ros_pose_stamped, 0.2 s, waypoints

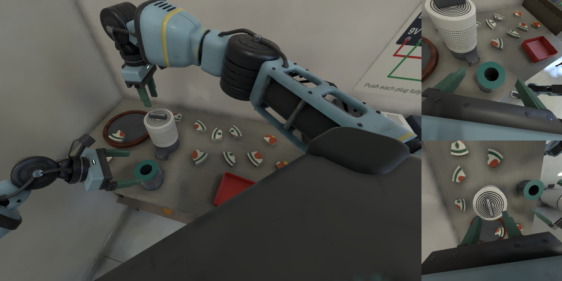R 643 -85 1022, -1 0 -100, -79 61 0, 45. L 506 56 898, 7 -74 -66, -100 -8 -1, 110. Base. Head -30 51. Camera 159 -38 1350, 54 -31 -78, -50 -87 0
right_pose: {position: {x: 0.6428, y: -0.0853, z: 1.0217}, orientation: {x: 0.441, y: -0.897, z: 0.000, w: 0.003}}
right_gripper: {position: 0.0454}
left_pose: {position: {x: 0.5061, y: 0.0556, z: 0.8981}, orientation: {x: 0.671, y: -0.618, z: 0.304, w: 0.274}}
left_gripper: {position: 0.1100}
base: {forward: 0.0000, left: 0.0000, turn_left: 0.000}
head: {pan: -0.521, tilt: 0.894}

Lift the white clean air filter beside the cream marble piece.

right_pose: {position: {x: 0.6427, y: -0.0852, z: 1.0217}, orientation: {x: 0.442, y: -0.897, z: 0.000, w: 0.003}}
right_gripper: {position: 0.0458}
left_pose: {position: {x: 0.5058, y: 0.0471, z: 0.8831}, orientation: {x: 0.671, y: -0.618, z: 0.304, w: 0.274}}
base: {forward: -0.0001, left: 0.0000, turn_left: 0.000}
head: {pan: -0.520, tilt: 0.894}
